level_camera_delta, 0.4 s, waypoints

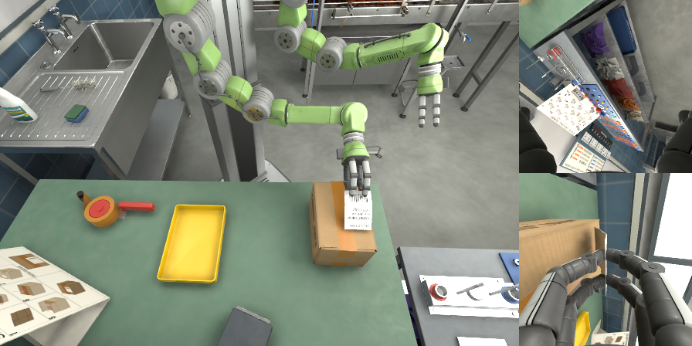R 255 676 399, -4 33 -94, -1 -95 -32, 0, tips 18 -5 146, 18 6 146, -18 5 146, -18 -5 145. L 537 646 646, 15 79 -60, 50 46 73, 126, tips 19 101 127, 18 -101 129, -18 -101 130, -18 100 130. Base. Camera 897, -4 82 58, 100 5 0

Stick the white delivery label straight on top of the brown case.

R500525505516500499500t500514492i500479488m501478487r501517491 L499500500500501500499i500498498m500499498r500501498 B500500500
